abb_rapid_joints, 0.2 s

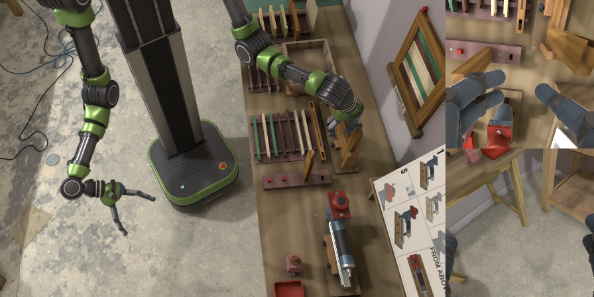R joints 43 5 74 62 -107 7, 516 -347 186, 74 37 -56, 41 -91 -6, 126, tips 0 -75 146, 12 74 147, -12 74 147. L joints 13 26 81 -29 -80 -129, 641 401 293, 3 -3 -100, 42 91 -2, 31, tips 0 25 145, 12 -23 147, -12 -23 147. Torso joints 841. Base. Camera 1074 -216 1395, -46 18 -87, 48 88 -7
T_ROB_R: MoveAbsJ [42.7,5.4,74.3,61.8,-106.5,6.6], vmax, fine, tool0;
T_ROB_R: g_MoveTo 126.1;
T_ROB_R: Set_thumb [0.0,-74.8,145.6];
T_ROB_R: Set_index [11.5,73.6,146.7];
T_ROB_R: Set_middle [-11.5,73.6,146.7];
T_ROB_L: MoveAbsJ [13.2,25.8,80.9,-29.2,-80.1,-128.8], vmax, fine, tool0;
T_ROB_L: g_MoveTo 30.6;
T_ROB_L: Set_thumb [0.0,24.6,145.2];
T_ROB_L: Set_index [11.5,-22.8,146.6];
T_ROB_L: Set_middle [-11.5,-23.4,146.8];
Set_torso [841.4];
Set_base [0.0,0.0,0.0];

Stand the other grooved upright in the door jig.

T_ROB_R: MoveAbsJ [42.6,5.4,74.2,61.8,-106.4,6.6], vmax, fine, tool0;
T_ROB_L: MoveAbsJ [9.6,14.5,94.8,-25.1,-75.8,-120.4], vmax, fine, tool0;
T_ROB_L: g_MoveTo 30.3;
T_ROB_L: Set_index [11.5,-23.2,146.7];
T_ROB_L: Set_middle [-11.5,-23.3,146.9];
Set_base [0.0,-0.1,0.0];
